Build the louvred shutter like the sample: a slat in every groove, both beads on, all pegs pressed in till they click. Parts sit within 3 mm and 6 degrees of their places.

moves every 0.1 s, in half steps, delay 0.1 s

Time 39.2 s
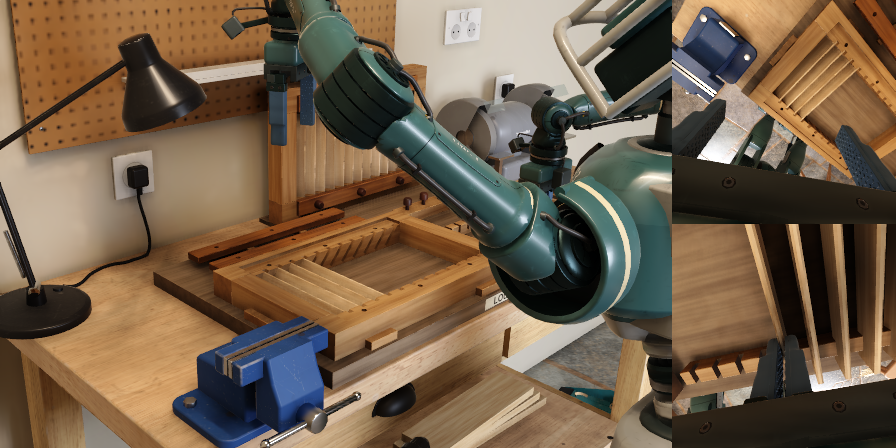C521 R602635613501600501573499568005e677570620 L487568524499600500530500595110e508542458

R496444497
R482432487497500504500
R462434471493500507500
R438460451489500514500e459468501
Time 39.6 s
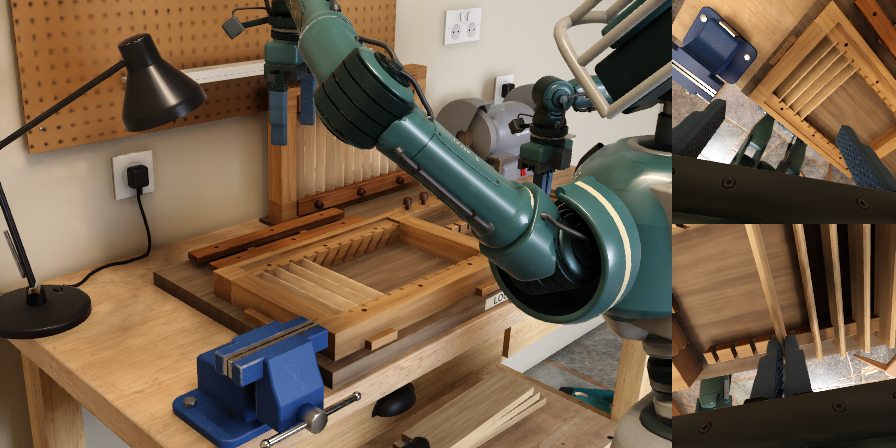C521 R600623611499600500573501568005e676567619 L487568524499600500530500595110e508542458

R418490435487500518500e446474507
R411504430484502520500e437484509
R409506429482502521500e436488507
R407504427482500523500
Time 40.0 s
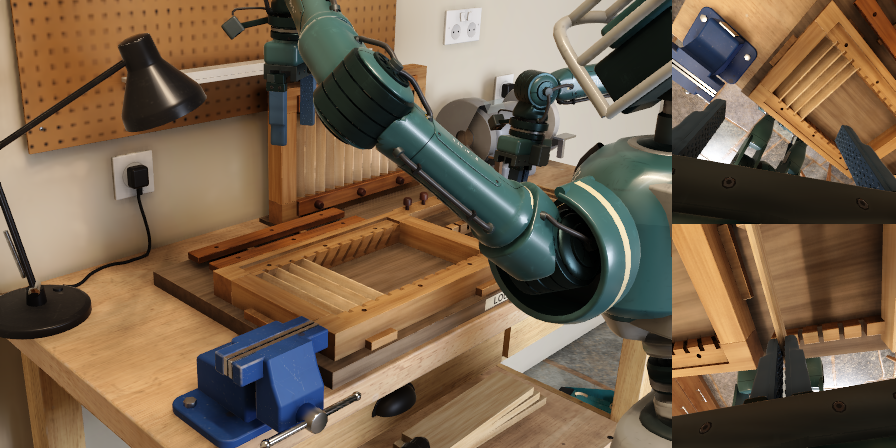C521 R582620597486598490572517567005e665561621 L487568524499600500530500595110e508542458

R407502427484500522500
R407502427484502522500
R407504429484502524500e429500498
R409504429484502524500e428500494
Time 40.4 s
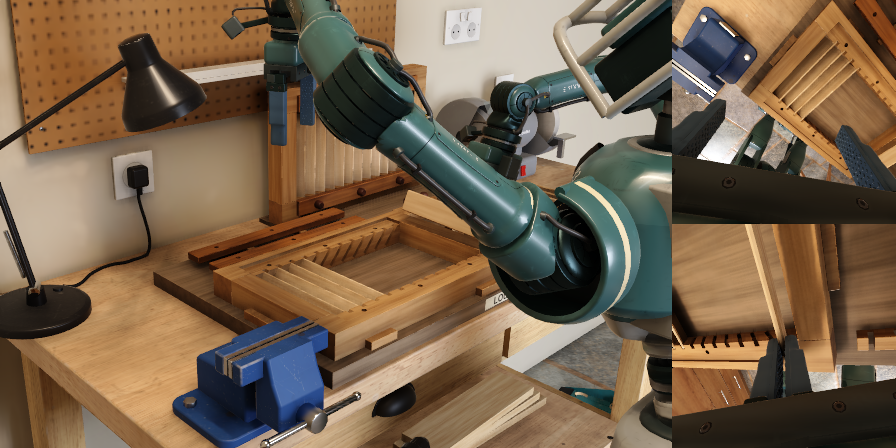C521 R561621581470593478568537563005e649561622 L487568524499600500530500595110e508542458

R409502429484500522500e424506491
R407502429484500522500e423512489
R407504429484502522500e424514485
R414508434484502520500e426514481
